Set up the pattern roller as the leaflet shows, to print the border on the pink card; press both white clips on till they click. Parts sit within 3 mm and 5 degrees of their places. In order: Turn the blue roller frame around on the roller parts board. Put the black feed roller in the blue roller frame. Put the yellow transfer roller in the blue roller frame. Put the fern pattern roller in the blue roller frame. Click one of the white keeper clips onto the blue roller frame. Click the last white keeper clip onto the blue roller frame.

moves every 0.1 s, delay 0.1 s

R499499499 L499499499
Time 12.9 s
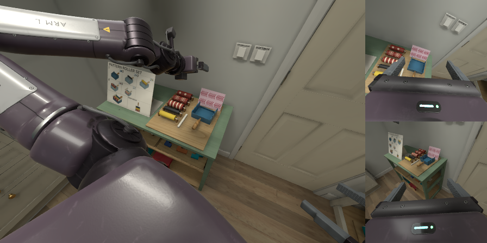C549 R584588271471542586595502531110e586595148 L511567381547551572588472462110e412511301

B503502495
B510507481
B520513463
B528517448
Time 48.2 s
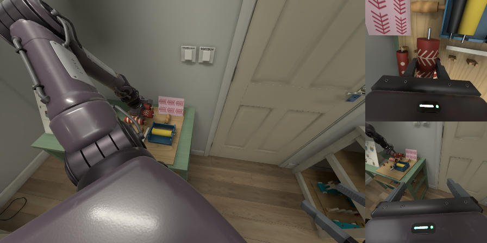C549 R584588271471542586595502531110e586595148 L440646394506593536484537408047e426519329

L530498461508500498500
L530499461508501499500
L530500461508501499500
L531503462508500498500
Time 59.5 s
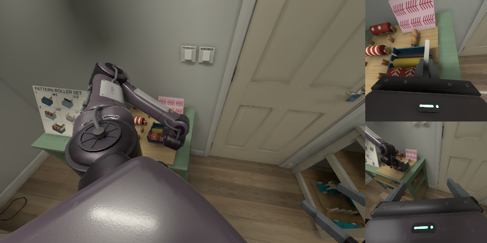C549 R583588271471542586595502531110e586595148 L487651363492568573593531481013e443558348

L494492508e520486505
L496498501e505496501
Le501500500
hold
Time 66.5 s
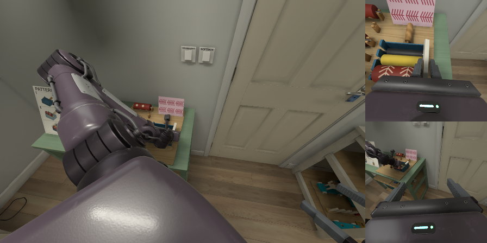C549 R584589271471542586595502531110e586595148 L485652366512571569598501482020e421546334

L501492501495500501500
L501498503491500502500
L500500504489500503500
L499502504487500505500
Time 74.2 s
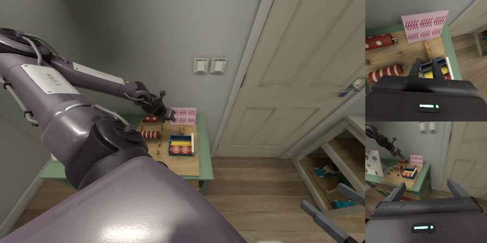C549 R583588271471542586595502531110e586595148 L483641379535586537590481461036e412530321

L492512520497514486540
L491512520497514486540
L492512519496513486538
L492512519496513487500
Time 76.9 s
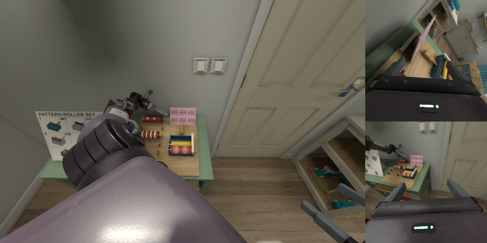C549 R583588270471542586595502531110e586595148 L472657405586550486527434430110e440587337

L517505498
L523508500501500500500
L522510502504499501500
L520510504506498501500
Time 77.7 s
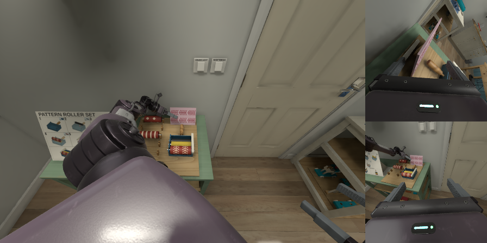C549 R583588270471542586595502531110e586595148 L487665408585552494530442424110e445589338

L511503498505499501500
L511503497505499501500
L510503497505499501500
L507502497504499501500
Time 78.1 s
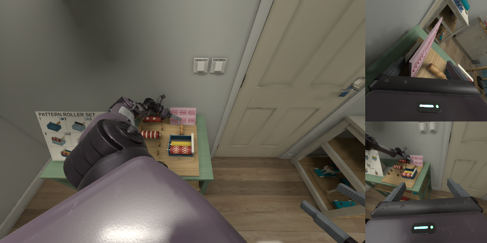C549 R583588270471542586595502531110e586595148 L492667407584554500532449420110e445587339

L502502498
L497501498
L493501498
L490499499
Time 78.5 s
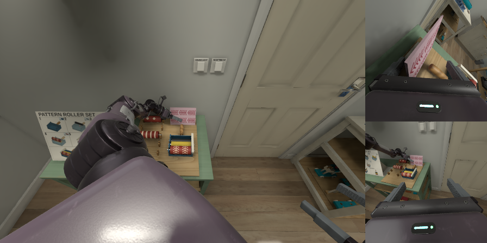C549 R583588270471542586595502531110e586595148 L492669407584554502533451419110e445586340

L489499499
L488498499
L488499499
L487499499
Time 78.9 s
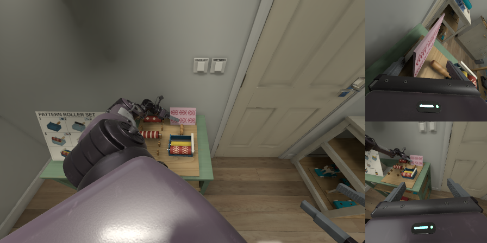C549 R583588270471542586595502531110e586595148 L487669407584554501533451419110e443588338

L487499499
L486498499
L486499498
L487499499500501501500
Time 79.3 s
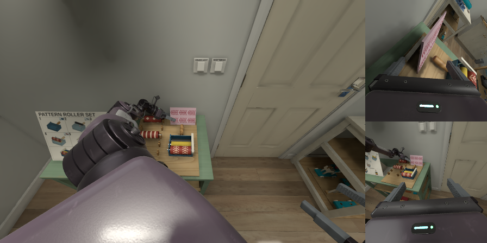C549 R583588270471542586595502531110e586595148 L482669407584554501533451419110e442590337

L488499499
L489498499500501501500
L490498498
L494497498500501500500
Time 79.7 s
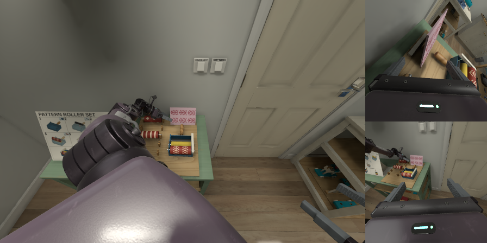C549 R583588270471542586595502531110e586595148 L476669407583556500533451419110e442591336

L497495499
L500495499
hold
hold
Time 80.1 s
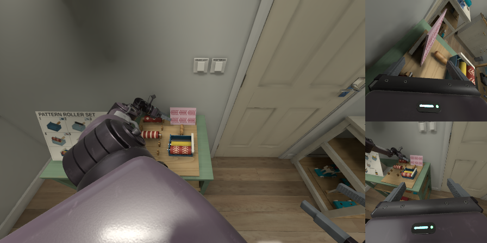C549 R583588270471542586595502531110e586595148 L475668408583556499532451419110e441591336

L500494500502502502500
L499490501503503504500
L499492500502502503500e494485506
Le490482505
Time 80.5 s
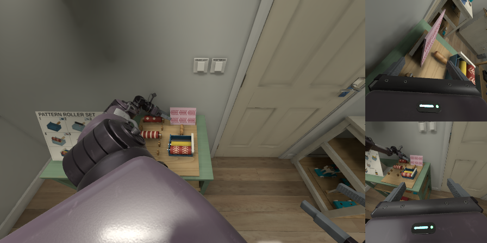C549 R583588270471542586595502531110e586595148 L475665408581559499532454417110e441588337

Le489482504
Le491485502
Le493489501
Le494491501
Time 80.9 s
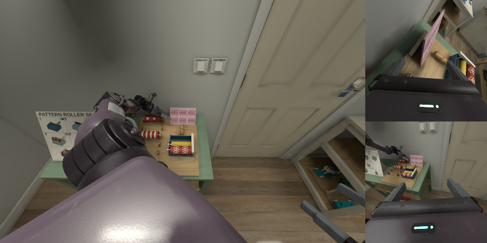C549 R583588270471542586595502531110e586595148 L475665408581559498531454417110e436581338

Le495493500
Le496494500
hold
hold
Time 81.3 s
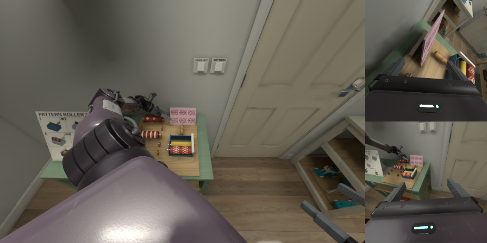C549 R583588270471542586595502531110e586595148 L475665408581559498531454417110e433577338

hold
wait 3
L500497500502502502460
L499496502505506506460e508493507
L498495505507509510460e512488510
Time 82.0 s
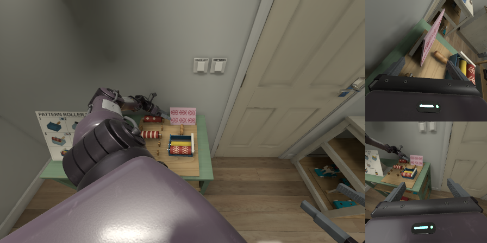C549 R583588270471542586595502531110e586595148 L475665408580560498531456416110e433576339

L498494506508510511500e506477510
L496494505508510512460e504479509
L495494504507510512460e513492508
L495494504508511513460
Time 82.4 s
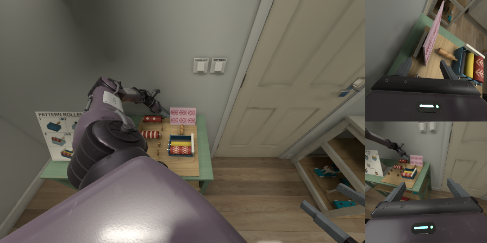C549 R583588270471542586595502531110e586595148 L474664412570572496525470408067e435568342

L496494505508511513469
L496494507508510512500
L497493507508510512500
L497493507508510512500
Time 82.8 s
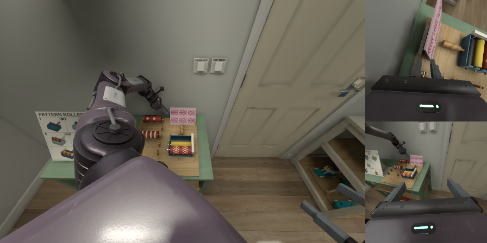C549 R583588270471542586595502531110e586595148 L472662415555584495515484402022e440564345

L497493507508510512500
L497494506507509510500
L498495504505507508500
L498497502503504505500
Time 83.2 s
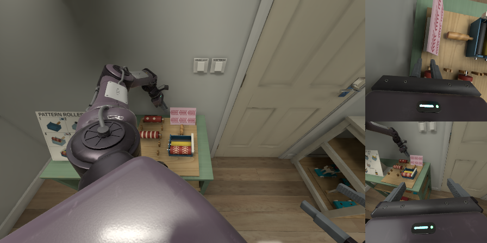C549 R583588270471542586595502531110e586595148 L470659418539592498501497400022e444560347

L499498500
hold
hold
hold
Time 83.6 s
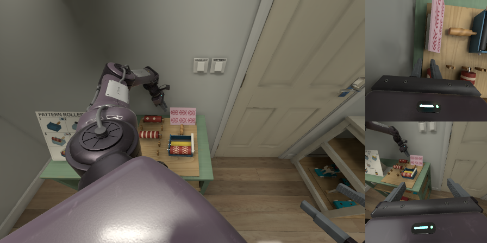C549 R583588270471542586595502531110e586595148 L470659419535594499498500400022e445560348

hold
L500498495497498498540
L501498492494495494540
L501498490491492491540
L500497488489490490540
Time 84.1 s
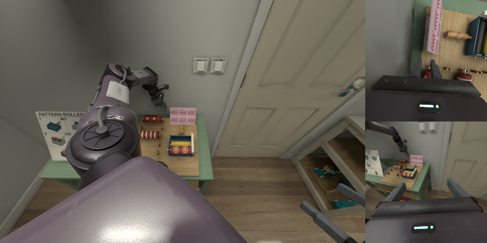C549 R583588270471542586595502531110e586595148 L470659417540591495503493400026e445560348

L500497488489490490540
L500497488489490489540
L501497487488490489540
L501496488488490489534
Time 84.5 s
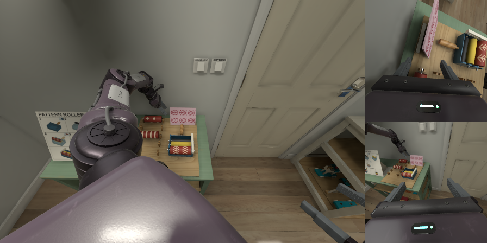C549 R583588270471542586595502531110e586595148 L470658413556582487515475404083e444564347

L501496489489490489500
L500497489489490489500
L500497489489489489500
L501498490489490489500
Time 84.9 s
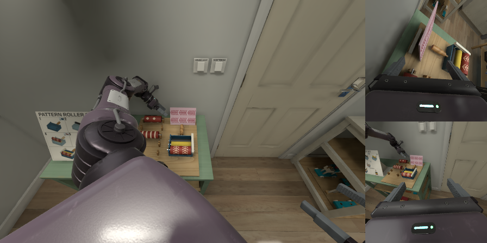C549 R583588270471542586595502531110e586595148 L471657408570569484524455414110e442569345

L501500491489490489500
L502502492489490490500
L501502493491492492500
L502502495494495494500
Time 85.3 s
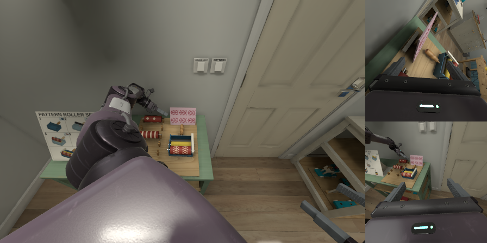C549 R583588270471542586595502531110e586595148 L471658405583555485528438427110e443577343

L511504496497497496500
L520506498
L524508500502500500500
L523509502504499501500e511505501
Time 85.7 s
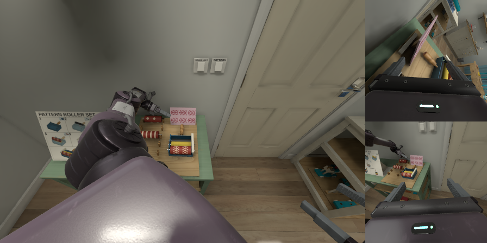C549 R583588270471542586595502531110e586595148 L477660405586550486527434430110e446582342

L521511504506498501500
L518511505507498501500
L516509502507499501500
L514506500506499501500
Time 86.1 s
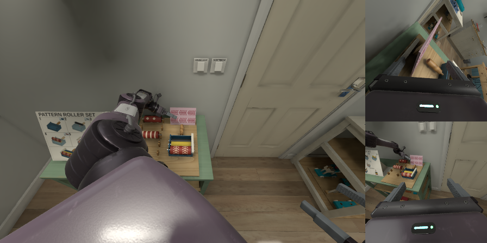C549 R583588270471542586595502531110e586595148 L486666407585552493530441425110e450585342

L513504499506499501500
L512503497506499501500
L512503497505499501500
L510503496504499501500
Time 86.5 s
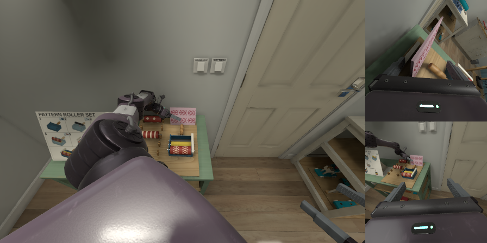C549 R583588270471542586595502531110e586595148 L491668407584554499532448421110e450586342

L506502496503499501500
L502502497
hold
L500500498
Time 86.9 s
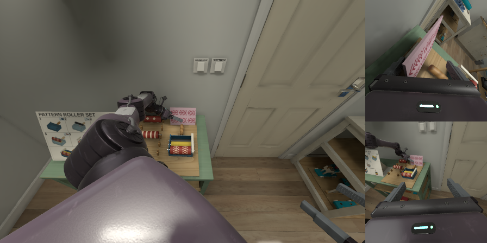C549 R583588270471542586595502531110e586595148 L494670407584554502533451419110e451587342

hold
hold
L496500498
L492500498
L489500498
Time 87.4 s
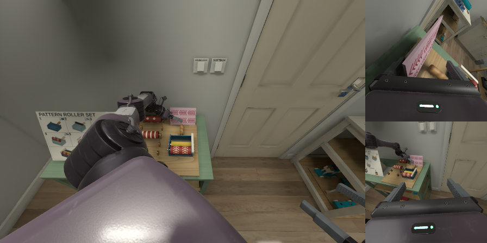C549 R583588271471542586595502531110e586595148 L493670407584554502533451419110e451587342

L487500498
L485500498
L484500499
L485500499
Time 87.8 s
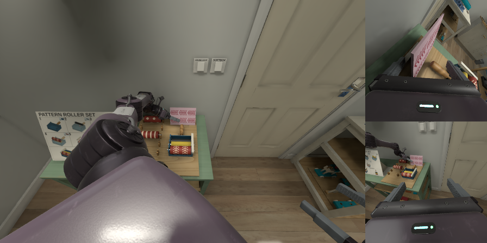C549 R583588271471542586595502531110e586595148 L488670407584554502533451419110e449587341

L485501499
L485501499499500501500
L484501498
L485501498
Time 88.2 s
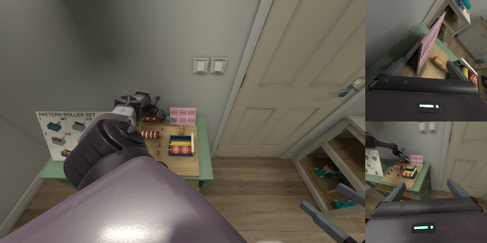C549 R583588271471542586595502531110e586595148 L482670408584554501533452419110e447586341

L486501498498501502500
L487501498e502500501
L489500498e502501500
L494498498499500501500e500499501
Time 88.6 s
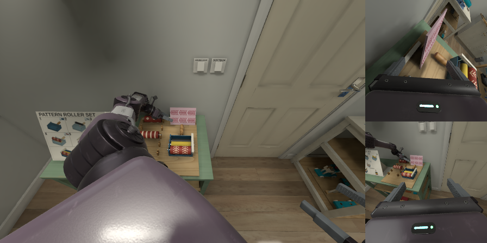C549 R583588271471542586595502531110e586595148 L477670408583555500532451419110e447586341

L497496498
L499491500501502503500
L498488502504505505460
L496489503506508509460
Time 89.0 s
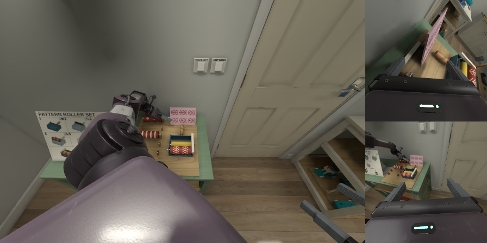C549 R583588270471542586595502531110e586595148 L476668408582557499532452418110e446584341

L496493504508510511460
L496494506509511512500
L496494507509511512460
L495493508510511512460
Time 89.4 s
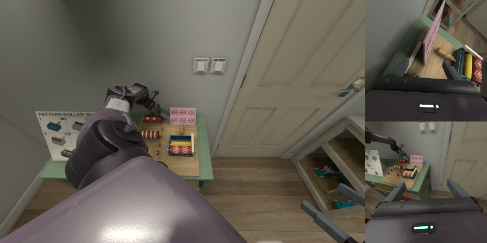C549 R583588270471542586595502531110e586595148 L474665410572569495526466410082e443576343

L495493507510511512460
L495493507509511512460
L495493508509511513468
L496493508509511513500
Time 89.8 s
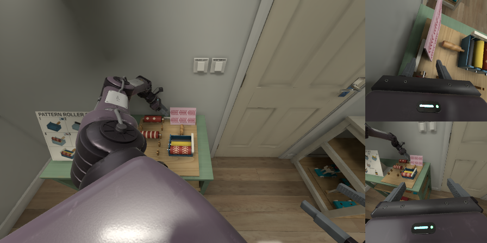C549 R583588270471542586595502531110e586595148 L472663414557582495515484403046e443569346

L495494507509511512500
L496495505507509509500
L497495504505506507500
L498497501503503504500
